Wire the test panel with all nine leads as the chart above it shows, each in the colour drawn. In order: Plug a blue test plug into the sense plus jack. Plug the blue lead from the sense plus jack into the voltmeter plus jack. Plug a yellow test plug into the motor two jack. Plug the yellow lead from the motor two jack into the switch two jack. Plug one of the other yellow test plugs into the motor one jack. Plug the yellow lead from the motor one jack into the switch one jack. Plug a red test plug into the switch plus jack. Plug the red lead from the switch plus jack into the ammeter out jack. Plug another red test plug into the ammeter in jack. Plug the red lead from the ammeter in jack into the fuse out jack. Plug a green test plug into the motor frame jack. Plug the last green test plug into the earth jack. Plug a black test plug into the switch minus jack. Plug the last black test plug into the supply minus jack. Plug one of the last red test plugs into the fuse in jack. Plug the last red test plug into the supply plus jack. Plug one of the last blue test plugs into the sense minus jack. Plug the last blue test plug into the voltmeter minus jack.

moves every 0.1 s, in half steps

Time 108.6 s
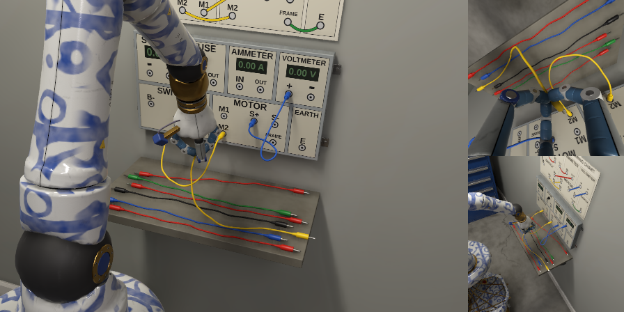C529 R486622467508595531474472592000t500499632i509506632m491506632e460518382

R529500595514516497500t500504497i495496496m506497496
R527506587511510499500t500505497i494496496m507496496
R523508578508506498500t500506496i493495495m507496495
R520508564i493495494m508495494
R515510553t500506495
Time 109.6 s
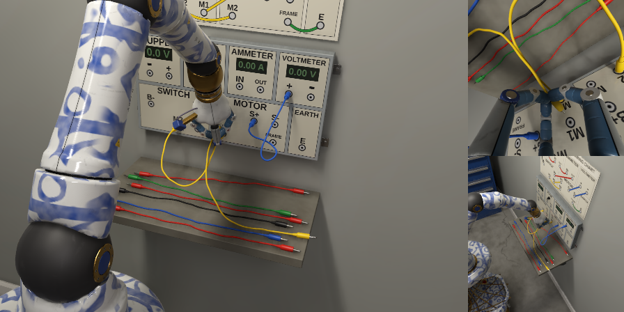C529 R495625494513592538482465592000t500499633i509506632m491506632e465528401

hold
hold
hold
R501494502500498500500
R503488505499496498500
R504484509499494498500
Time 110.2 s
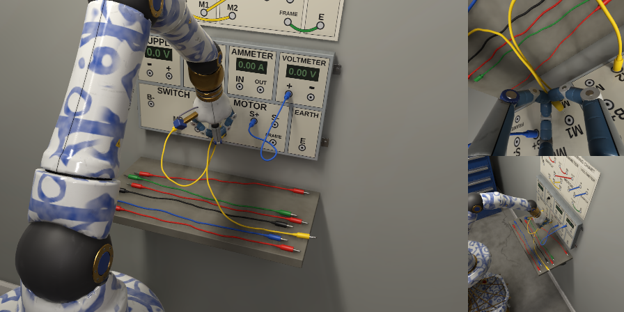C529 R495624494512591538481464591000t500499633i509506633m490506632e465528401

R506484513499492498500
R506488513499494498500
R504494509
hold
R501500502
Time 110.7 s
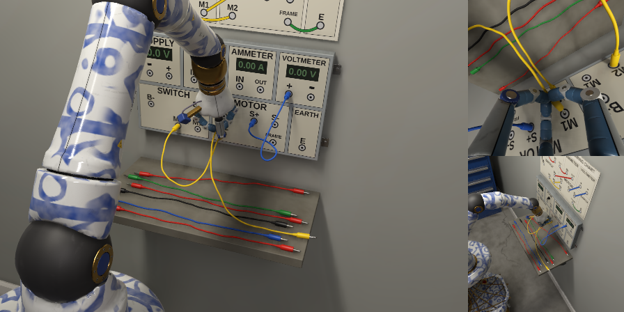C529 R496621497512592538477465591000t500499633i509506633m490506632e466529402

hold
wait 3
R502500504
R504500504502500499500
R505502506
R505502506
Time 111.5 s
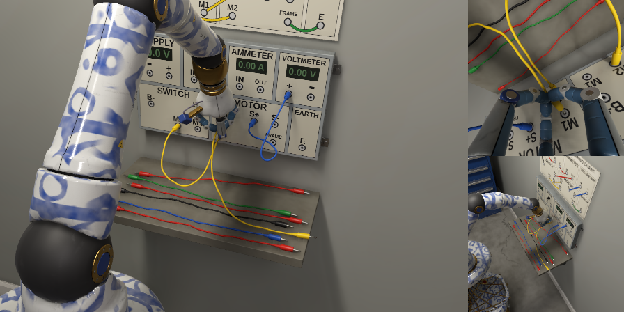C529 R497621498512591539477464590000t500499633i509506633m490506632e466529402

R504502507
R503500505
R503500505
R504500507
R504502507
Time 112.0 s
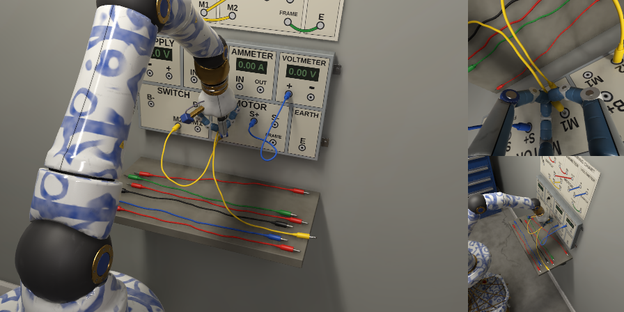C529 R498622499512591539477464590000t500499633i510506633m490506632e467531404

R499500498m505497497
R498498496t500504497i495498497
hold
hold
hold
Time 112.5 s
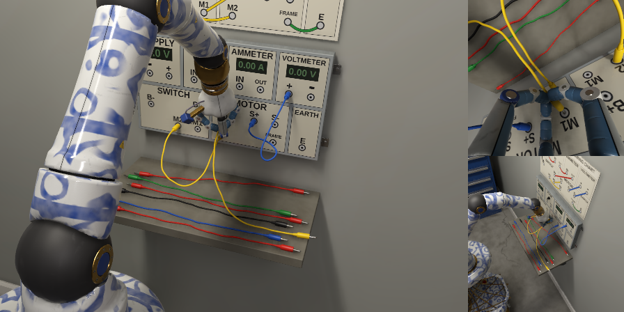C529 R498622499512591539477464590000t500499633i510505633m490506633e467530404

hold
R500496500504500498500i496498497m504497497
R499494498507500496500
R499490498513500496500
R499488498517500494500
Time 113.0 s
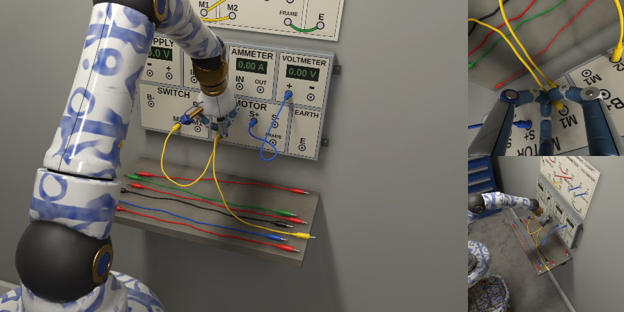C529 R498621499514589544476460589000t500499633i510505633m490506632e466529402

R499486498517500494500
R500486500517500494500
R500490500513500496500
R501494502508500498500
R501498502m505498497
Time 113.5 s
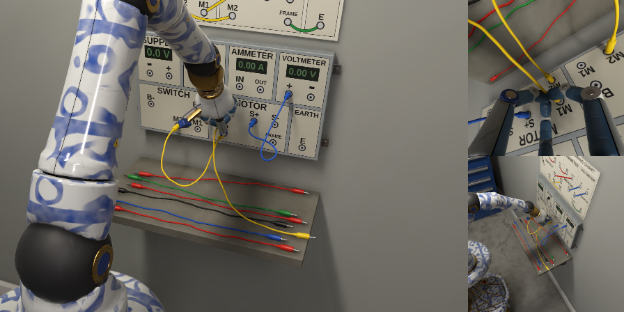C529 R498618499518582554474451583001t500498633i511505633m490505632e465526397

hold
Ri494498497m506497497
Rt500505496i493497496m506496496
Ri494498497m505497497
hold
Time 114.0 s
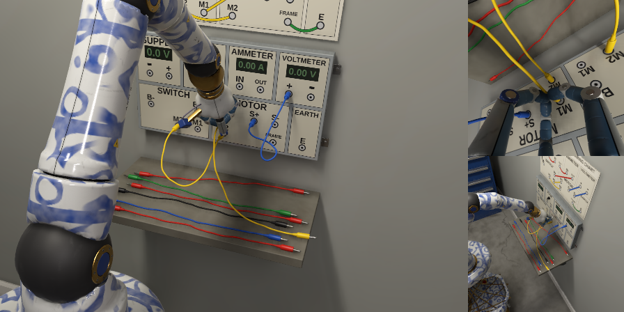C529 R498618499517582555474450583000t500498633i511505632m490505633e465526397

hold
R502500508
R503498514
R504498521t500505497
R504498521
R503500514
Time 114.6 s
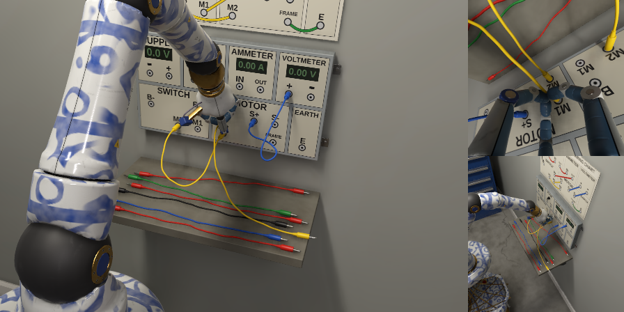C529 R498617501517582554474451583001t500498633i512504632m490505633e465527399

R503500514502500499500
hold
R503500514
hold
hold
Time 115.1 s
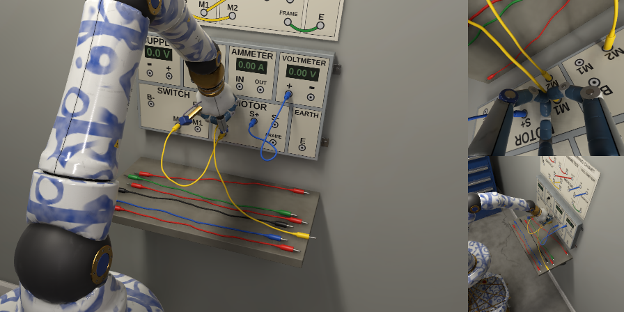C529 R498617502517582555474451583001t500497633i511504632m491505632e465527399

R504502513
hold
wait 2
R503500514
hold
R501498515
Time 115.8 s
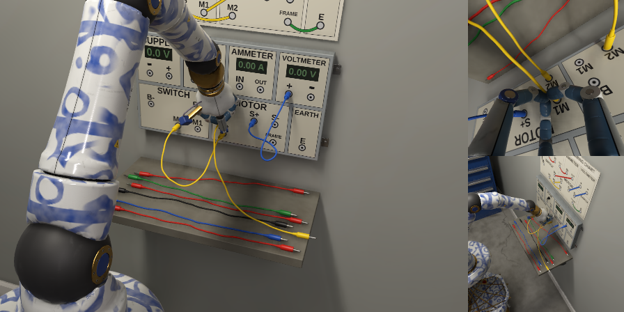C529 R498617502517582555474450583001t500497634i511504632m491505632e465527399

hold
R503500514
hold
R502500508
hold
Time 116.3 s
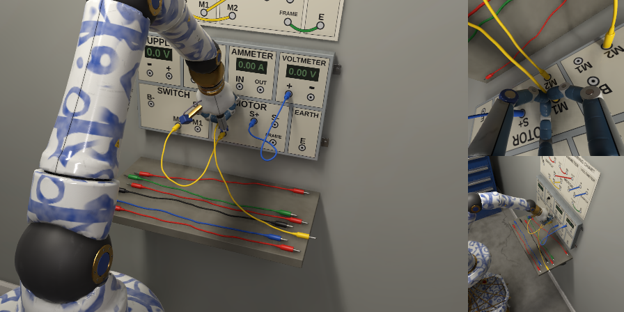C529 R498617503518582555474450583001t500497634i511504633m491505632e465527400

hold
hold
R503500510
R504498512
hold
R504500513
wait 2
R504500512t500505496
R503500510t500499497i497502498m501500498
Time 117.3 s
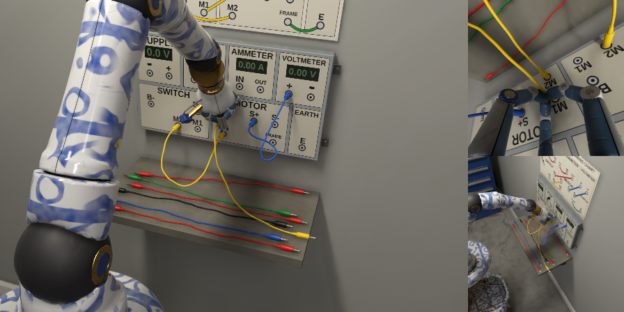C529 R498617503517582555474450583001t500497634i511503633m491504632e465527400

R500498504t500490500i502505500m496503500
R498494496t500485500i505506500m493505500
R495488480t500485501i505507501m494505501
R491484464t500491499i505506501
R484480445498500501500t500498499i502502500
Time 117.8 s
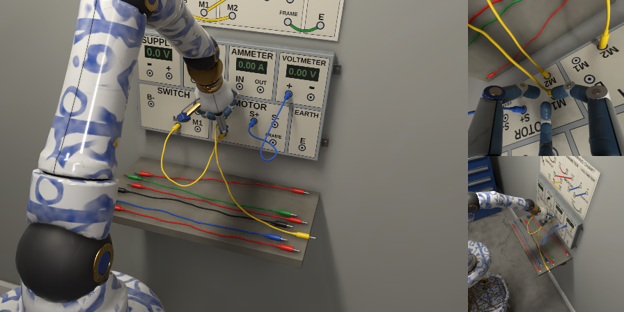C529 R497615501518582555474450583020t500481633i516508632m485509632e464525396

R481480429496500502500
R480488414491502504500i499500500
R483500403486502507500
R488512399479502511500
R493520396470504517500
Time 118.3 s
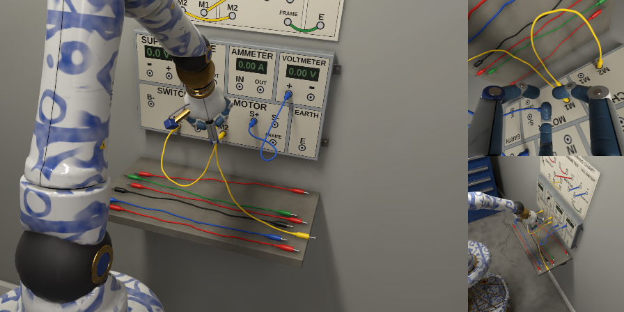C529 R492612480515586550476455586022t500481632i516510632m484509633e460517380

R498528396465506520500
R503532398465506520500
R514536406466506517500
R529538414470506515500
R551540428478508513500
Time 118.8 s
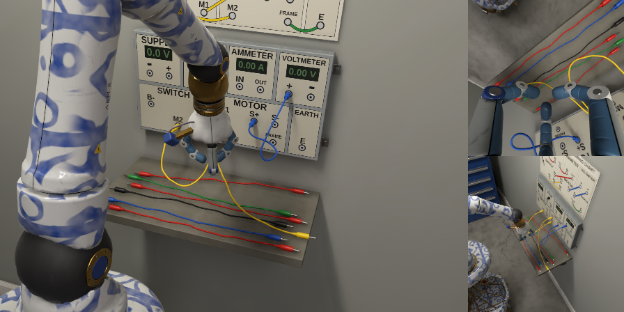C529 R494621452502598522487478597022t500481632i516510632m484510633e462516376

R568542439485508510500
R584546449490510507500
R595548457491510504500
R600546459495510503500
R599546460496510502500
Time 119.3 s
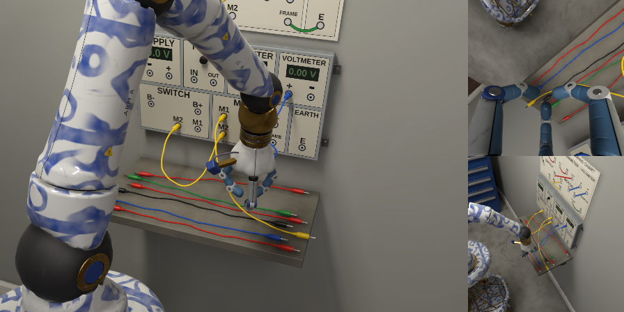C529 R513632439497599513495487599022t500481632i516510632m484510633e473521382

R599546460496510502500
R600546464495510503500
R598546469496512502500
R593546481496512502500
R583542501497510499500
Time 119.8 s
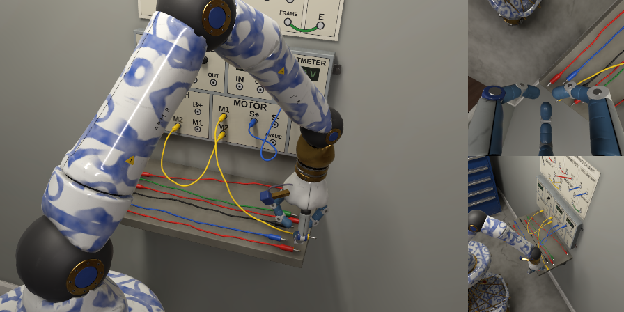C529 R541645430495599510506490599022t500481632i516510632m484510633e491531389

R573540526497510499500
R553532552499508498500
R531526572500506500500
R511516575502504499500
R497510566
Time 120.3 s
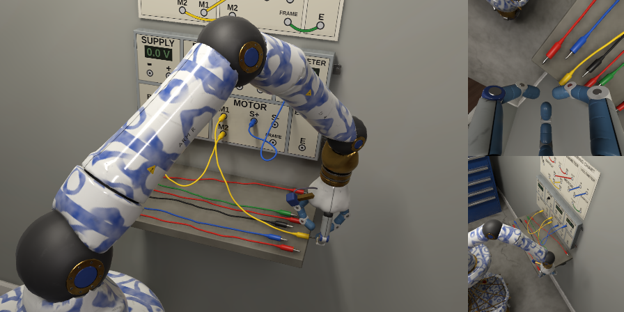C529 R553653440494599508512492599022t500481632i516510632m484510633e501544399

R491504549
R492502533
hold
R498498505
hold
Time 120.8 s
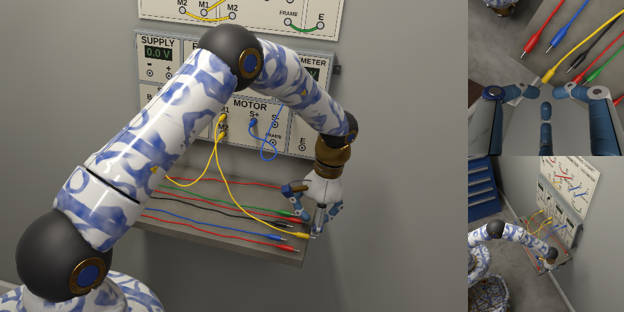C529 R552654450495599509513491599022t500481632i516510632m484510633e500547402

hold
R492504502
R482510504497500499500
R470518508496498500500
R462526510494496501500
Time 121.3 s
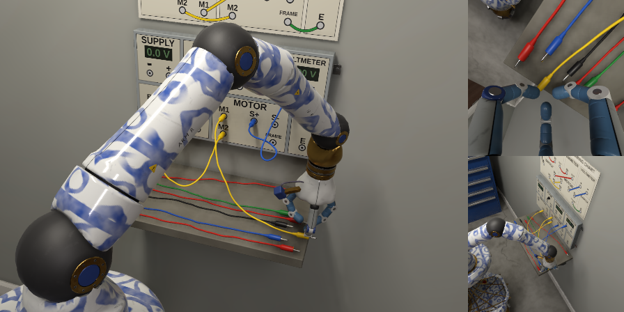C529 R548656451495600508512493599022t500481632i516510632m484510633e498547404

R465530511
R473530509496498502500
R487528504498498501500
R495522503
R497514499
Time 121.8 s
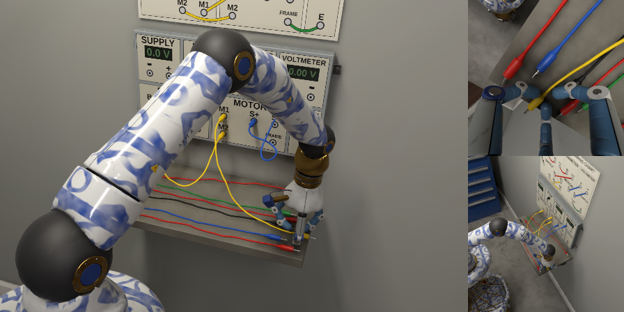C529 R543664452495600505510496599022t500481632i516510632m484510633e497550407

R500508500
R500506500
hold
Rm499500501
Rt500499502
Rt500501502i498498501m501499501
Rt500504501i496497500m503498500
hold
